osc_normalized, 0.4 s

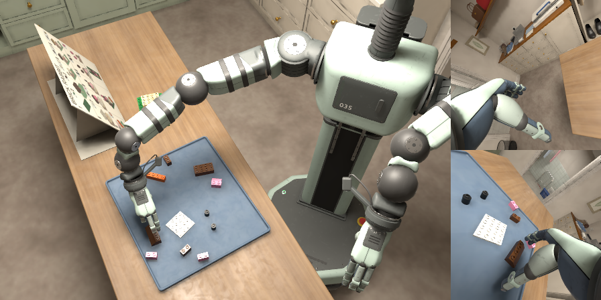R 526 -461 69, -2 0 -100, 68 73 -1, 81, tips 12 -9 104, 20 87 105, 6 87 105, -8 34 55. L 571 91 390, 0 0 -100, -100 0 0, 81, tips 13 10 103, 18 -89 104, 3 -89 105, -11 -90 102. Base. Camera 996 -12 1280, -53 -23 -82, -41 91 0

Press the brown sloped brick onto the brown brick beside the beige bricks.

[0.176, 0.096, -0.117, -0.001, -0.010, 0.010, -1.00, 0.000, 0.000, 0.000, 0.000, 0.000, 0.000, 0.000, 0.000, 0.000, 0.000, 0.000, 0.000, -0.002, 0.000, 0.001, 0.000, 0.000, 0.000, -1.00, 0.000, 0.000, 0.000, 0.000, 0.000, 0.000, 0.000, 0.000, 0.000, 0.000, 0.000, 0.000, 0.000, 0.000, 0.000]
